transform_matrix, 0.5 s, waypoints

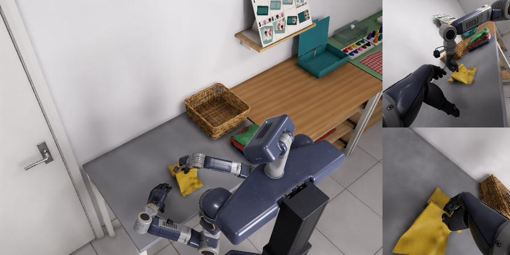R 529 33 851, -4 0 -100, 99 -16 -4, 0, tips 17 46 120, 21 61 124, 4 63 124, -12 61 121, -28 63 109. L 406 234 935, 28 -42 -86, -50 71 -50, 96, tips 15 9 124, 21 -103 125, 4 -103 126, -12 -104 122, -27 -100 104. Base. Camera -398 676 2389, 55 -41 -73, -60 -80 0
right matrix: 0.156 0.987 -0.036 0.529 0.988 -0.157 0.000 0.033 -0.006 -0.035 -0.999 0.851; gripper: 0.000; thumb: 0.017 0.046 0.120; index: 0.021 0.061 0.124; middle: 0.004 0.063 0.124; ring: -0.012 0.061 0.121; little: -0.028 0.063 0.109
left matrix: -0.820 -0.497 0.284 0.406 -0.572 0.707 -0.416 0.234 0.006 -0.503 -0.864 0.935; gripper: 0.096; thumb: 0.015 0.009 0.124; index: 0.021 -0.103 0.125; middle: 0.004 -0.103 0.126; ring: -0.012 -0.104 0.122; little: -0.027 -0.100 0.104
base: 0.000 0.000 0.000

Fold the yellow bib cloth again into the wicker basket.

right matrix: 0.157 0.987 -0.025 0.530 0.988 -0.157 0.001 0.033 -0.003 -0.025 -1.000 0.858; thumb: 0.016 0.051 0.118; index: 0.020 0.055 0.122; middle: 0.004 0.059 0.123; ring: -0.012 0.060 0.121; little: -0.028 0.061 0.109
left ring: -0.012 -0.103 0.122; little: -0.028 -0.102 0.104
